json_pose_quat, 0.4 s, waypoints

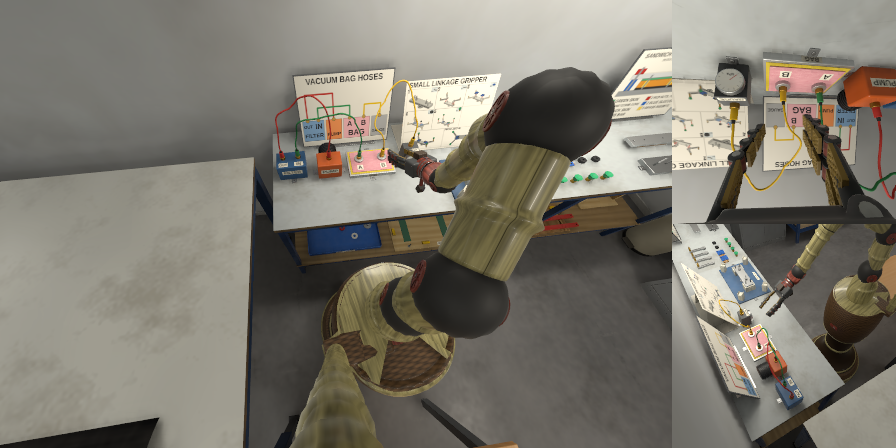R 568 -250 177, 86 1 -51, -1 100 0, 61. Camera 34 171 870, 41 -12 -91, -28 -96 0
{"arm": {"position": [0.568, -0.250, 0.177], "rotation": [0.496, -0.007, 0.868, 0.002], "gripper": 0.061}}

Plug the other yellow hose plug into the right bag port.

{"done": true}
